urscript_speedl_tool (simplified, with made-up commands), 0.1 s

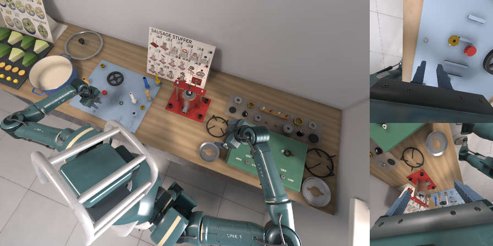R 189 755 241, -27 91 32, -61 10 -79, 110. L -512 993 496, 0 100 0, 37 0 93, 28. Base. Camera 1081, 2 93 36, 100 -2 0

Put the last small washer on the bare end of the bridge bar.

right: speedl(in_tool([0.000, 0.000, 0.000, 0.00, 0.00, 0.00]), a=5)
right: rq_move(0)
left: speedl(in_tool([0.153, -0.091, 0.081, 0.00, 0.00, 0.00]), a=5)
left: rq_move(190)
set_base([0.000, 0.000, 0.00])
